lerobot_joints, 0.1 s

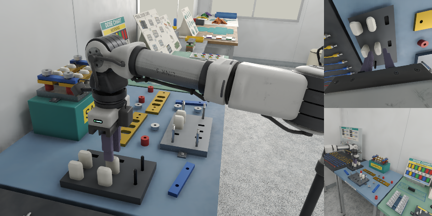R joints -65 101 89 84 79 91 -15, 775 213 77, 1 0 -100, -8 -100 0, 28. Torso joints 595. Base. Camera 596 683 429, 13 -89 -44, -99 -16 4
{"j1.pos": -64.6, "j2.pos": 100.9, "j3.pos": 89.5, "j4.pos": 84.5, "j5.pos": 79.2, "j6.pos": 91.2, "j7.pos": -15.3, "grip.pos": 25, "t1.pos": 595.4, "forward.pos": 0.0, "left.pos": 0.0, "turn_left.pos": 0.0}

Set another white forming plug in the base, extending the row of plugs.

{"j1.pos": -64.7, "j2.pos": 99.3, "j3.pos": 90.9, "j4.pos": 85.2, "j5.pos": 80.6, "j6.pos": 89.5, "j7.pos": -15.7, "grip.pos": 25, "t1.pos": 595.4, "forward.pos": -0.2, "left.pos": -0.1, "turn_left.pos": 0.0}
